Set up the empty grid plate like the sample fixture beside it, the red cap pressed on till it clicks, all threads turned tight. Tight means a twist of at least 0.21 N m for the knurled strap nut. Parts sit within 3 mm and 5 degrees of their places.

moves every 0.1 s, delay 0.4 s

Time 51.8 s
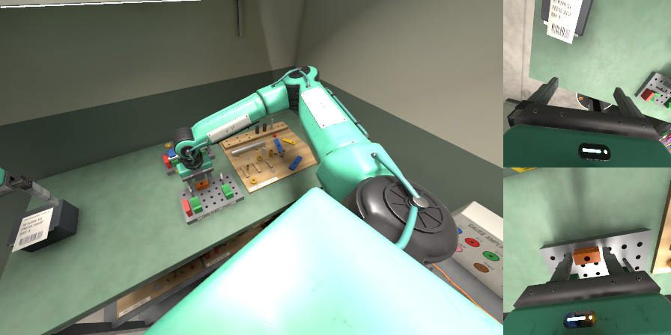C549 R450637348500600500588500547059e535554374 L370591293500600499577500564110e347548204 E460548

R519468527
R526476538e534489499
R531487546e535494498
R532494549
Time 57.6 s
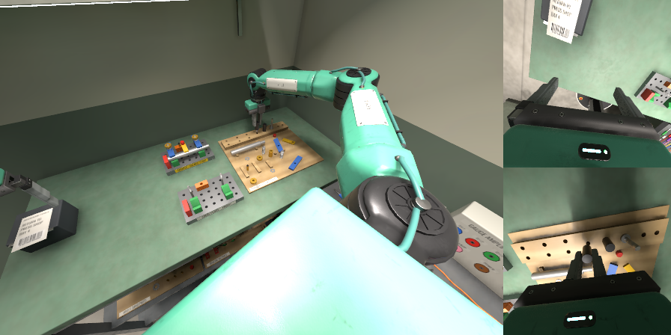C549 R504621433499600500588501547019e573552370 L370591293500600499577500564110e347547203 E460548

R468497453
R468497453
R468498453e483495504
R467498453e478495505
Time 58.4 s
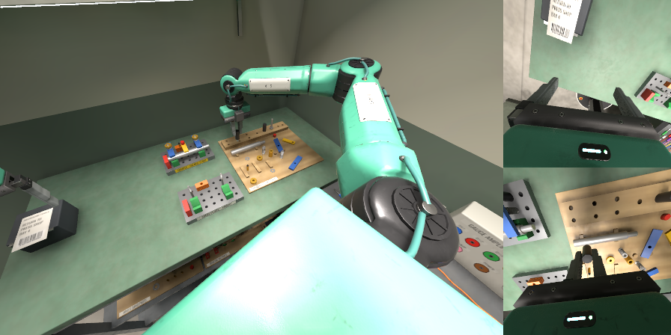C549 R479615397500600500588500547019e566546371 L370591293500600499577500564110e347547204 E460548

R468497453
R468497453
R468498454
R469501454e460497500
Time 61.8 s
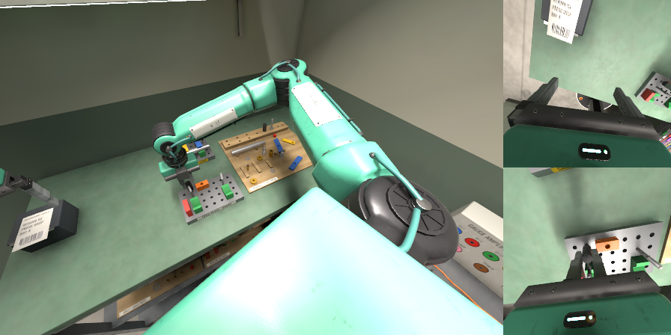C549 R440629343500600500588501547019e525550373 L370591293500600500577500564110e347548204 E460548

hold
hold
R501500500500500500513
hold
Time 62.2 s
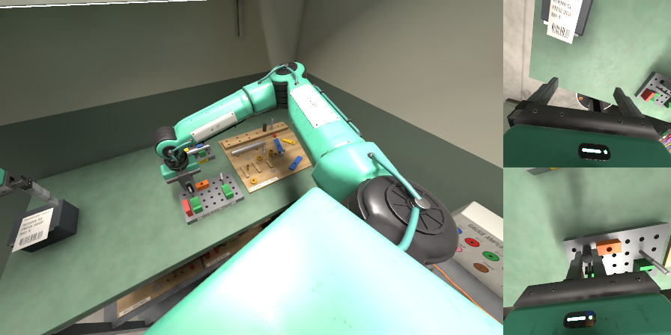C549 R440632342499600500588501547019e525551373 L370591293500600500577500564110e347548204 E460548

hold
R501499499
R501494499
R501484500
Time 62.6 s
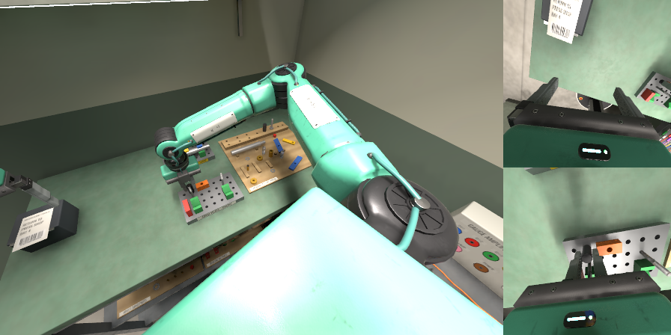C549 R440633343500600500588500547032e524551373 L370591293500600500577500564110e347548204 E460548

R505474505
R512467513
R520468524500502500500e527484502
R528476535500504500500e537490503
R534486542500504500500e540496502
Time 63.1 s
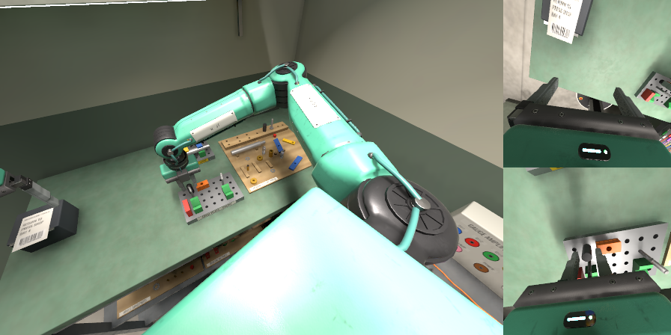C549 R440629343500600500588500547032e526549373 L370591293500600500577500564110e347548204 E460548

R535494544500504500500e541501501
R535499544500504500500e538502499
R535499544500503499500
R535499544500503499500
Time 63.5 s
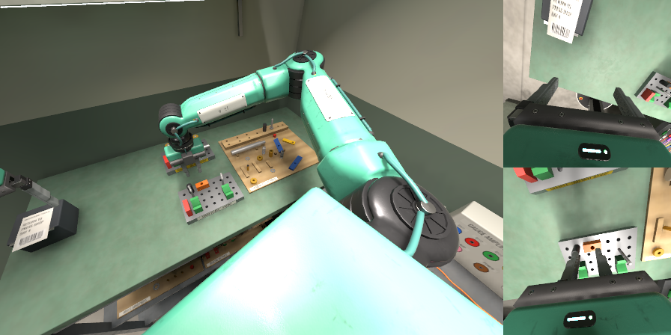C549 R449618354499600500590501544032e541544374 L370591293500600500577500564110e347548204 E460548

R535499543500504500500
R535500543500504500500
R535499544501503500500
R535499544501503500500e519502496
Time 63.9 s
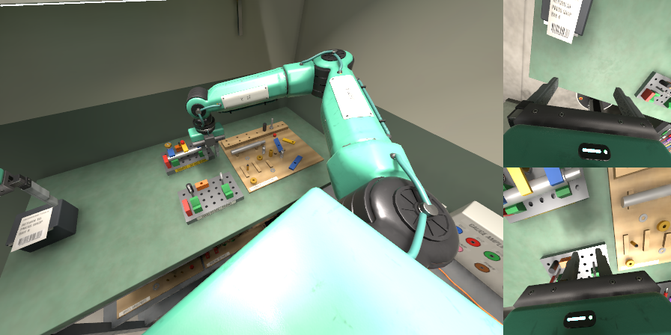C549 R463616373500600500592501540032e557545373 L370590293500600499577500564110e347547204 E460548

R534499543500503499500e517502496
R534499543500504499500e515503496
R535500543501504500500e511502497
R535499544501504500500e510503497
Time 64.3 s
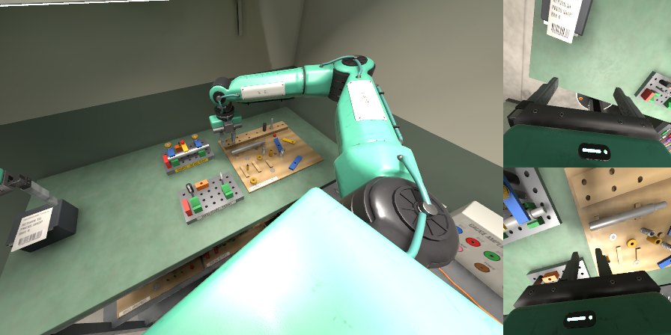C549 R478616392499600500594501535032e569547370 L370590293500600500577500564110e347547204 E460548

R534498543501503500500e505504499
R534499543500503500500e502505500
R534499543501504500500e499503501
R533501541501504499500e495503502
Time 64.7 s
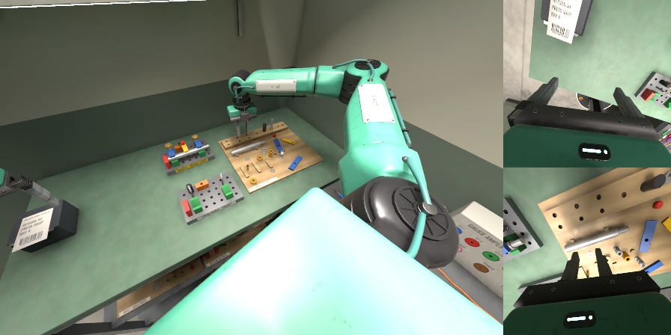C549 R492617410499600500595501530032e576548369 L370591293500600499577500564110e347548204 E460548

R530502538501503499500e493503502
R524503530500502500500
R515504519
R508504508
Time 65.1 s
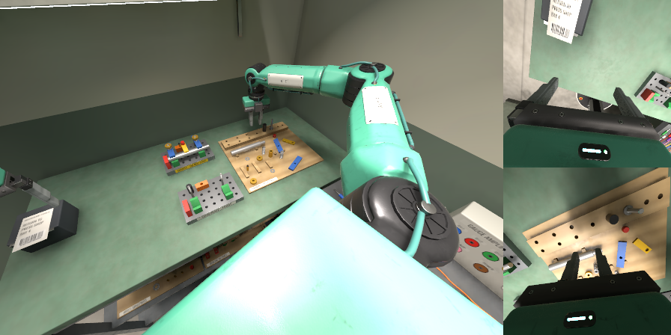C549 R506617429499600500597501525032e577550368 L370591293500600500577500564110e347548204 E460548

hold
hold
hold
R500499499
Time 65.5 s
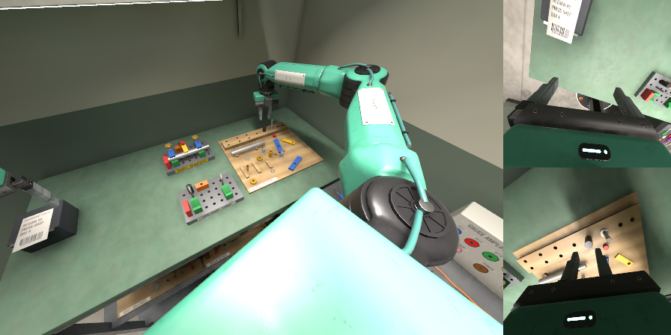C549 R515620440499600499597501523032e575552369 L370591293500600499577500564110e347548203 E460548

hold
hold
hold
hold
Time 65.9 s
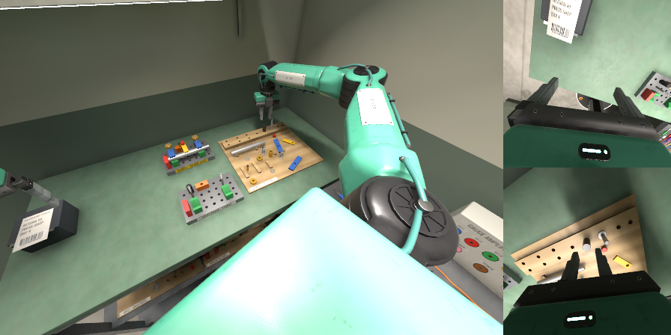C549 R516620440500600499597501523032e575552369 L370591293500600499577500564110e347548203 E460548

hold
hold
R499498498
R498498497
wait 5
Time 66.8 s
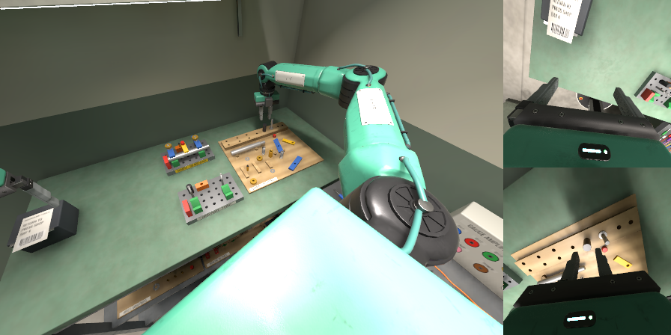C549 R515620440500600499597501523032e575552369 L370591293500600499577500564110e347548203 E460548

hold
R501506499
R502515500
R501523500
R500524499
R500519498
R501511498
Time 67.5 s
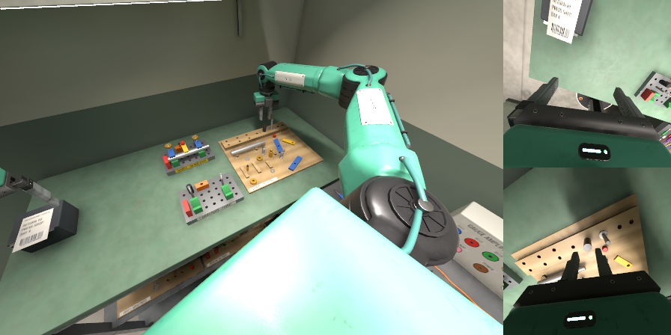C549 R515622440500600500597501523032e575553369 L370591293500600499577500564110e347548204 E460548

R500504498
hold
R500499499
hold
